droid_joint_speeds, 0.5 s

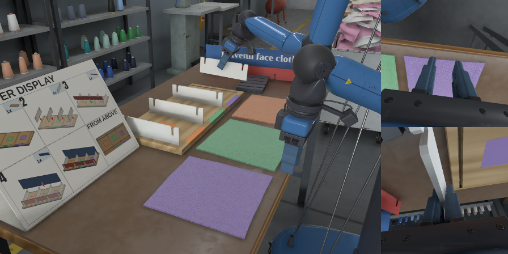R joints 59 4 102 11 -81 -23, 358 -600 117, 37 -27 -89, 58 81 0, 10. L joints 3 -5 119 3 -111 -41, 401 220 129, 6 -5 -100, 64 77 0, 30. Torso joints 757. Base. Camera 708 812 527, -13 -89 -44, -99 15 -1

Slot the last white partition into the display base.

[-0.23, 0.01, -0.16, -0.10, 0.19, 0.21, 1.00, 0.00, 0.00, 0.00, 0.00, 0.00, 0.00, 0.68, 0.000, 0.000, 0.000, 0.000]
